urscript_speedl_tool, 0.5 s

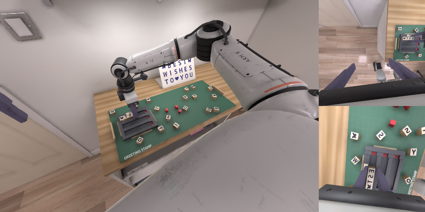R -135 449 360, 1 100 0, 45 0 -89, 32. L -377 195 108, 0 100 0, 82 0 58, 128. Base. Camera 492, 0 74 68, 100 0 0

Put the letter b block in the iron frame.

speedl(in_tool([-0.061, -0.041, -0.048, -0.01, -0.01, -0.97]), a=5) # right
rq_move(183) # right
speedl(in_tool([0.000, 0.000, 0.000, 0.00, 0.00, 0.00]), a=5) # left
rq_move(0) # left
set_base([0.000, 0.000, 0.000])
